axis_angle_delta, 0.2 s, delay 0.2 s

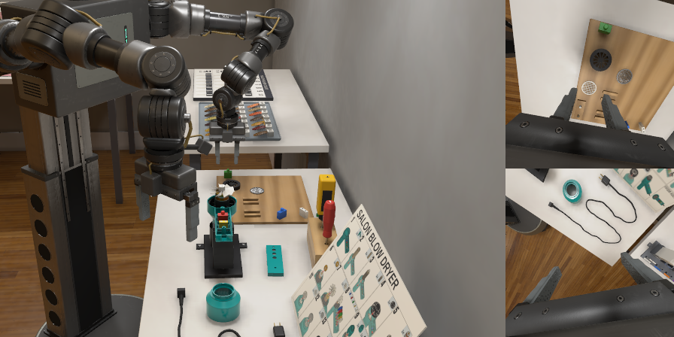R 671 -369 349, 0 0 -100, 100 -5 0, 110. L 316 303 137, 0 0 -100, 80 60 0, 46. Base. Camera 1305 -1054 900, -50 76 -43, 83 56 2

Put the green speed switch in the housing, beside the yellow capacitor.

right position: 0.0 0.0 0.0
left position: -5.6 8.2 -3.0; rotation: -0.15 -0.07 -0.99 0.2
base: 0.0 0.0 0.0
